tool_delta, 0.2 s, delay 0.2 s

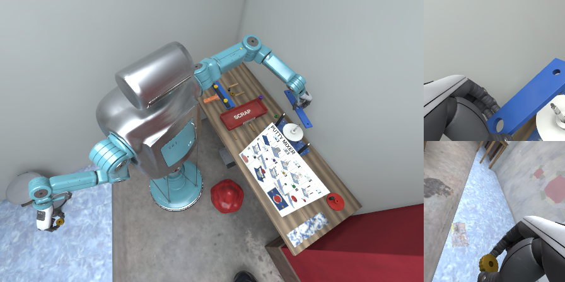R -608 1000 83, 0 100 1, -22 1 -98, 13, tips 15 27 124, 15 65 125, 7 45 63. L 560 862 683, 2 100 -1, -96 1 -27, 34, tips 15 -22 124, 21 -70 125, 5 -71 125. Base. Camera 1107, 7 88 46, 100 -8 0

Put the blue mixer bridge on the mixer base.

R500500500500500500487t502515496i502486496m500500500 L573504521500498477485t504462486i499525492m500514495 B500500500
